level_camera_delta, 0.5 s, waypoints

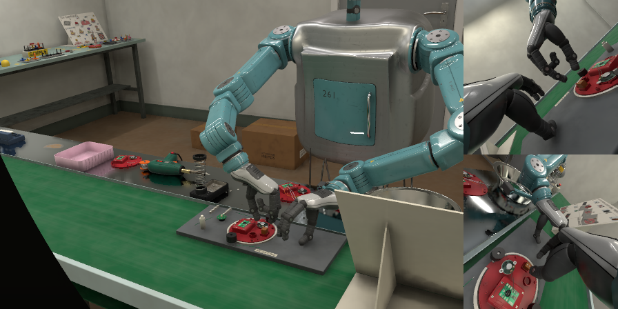R 45 557 1017, 0 100 -1, 85 -1 -52, 11, tips 15 29 124, 16 65 125, 6 44 73. L 108 579 955, -49 79 -38, 61 62 49, 59, tips 16 -10 121, 24 -84 125, 7 -84 126. Base. Camera 624, -2 36 93, 100 6 0

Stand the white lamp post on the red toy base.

R499497499500500500507t500492502i500510501m500501511 L502508500500500499513t497513499i500499500 B500500500
